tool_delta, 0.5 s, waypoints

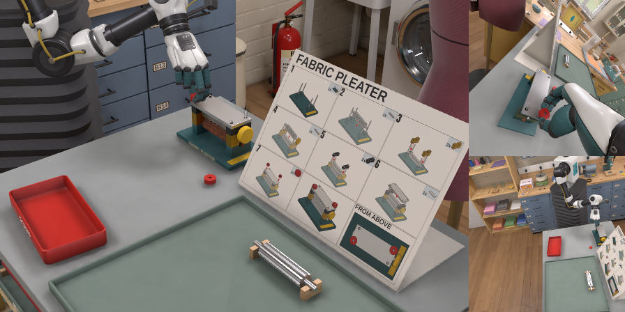R -89 671 1367, 0 100 1, 48 1 -88, 18, tips 16 31 124, 24 63 125, 6 64 125, -10 42 56, -22 41 51. Base. Camera 786, 0 52 85, 100 0 0

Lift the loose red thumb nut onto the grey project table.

R497502499499499376485t501518494i499493498m499494498r499500500l500500500 B500500500
